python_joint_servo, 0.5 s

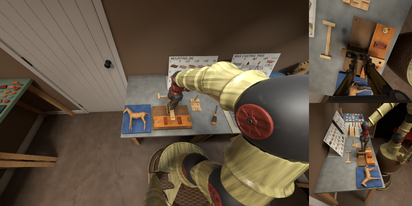R joints -9 -12 31 115 0 46 -101, 422 59 142, 0 -1 -100, -94 -34 1, 16. Torso joints 179. Base. Head 0 58. Camera 43 192 805, 52 0 -85, 0 -100 0
arm.servo_j([-0.150, -0.203, 0.537, 2.002, -0.005, 0.808, -1.763])
arm.gripper.move(0.016)
torso.move(0.179)
base.move(0.000, 0.000, 0.000)
head.move(-0.003, 1.020)

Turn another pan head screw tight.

arm.servo_j([-0.151, -0.198, 0.546, 2.006, -0.002, 0.792, -2.782])
arm.gripper.move(0.007)
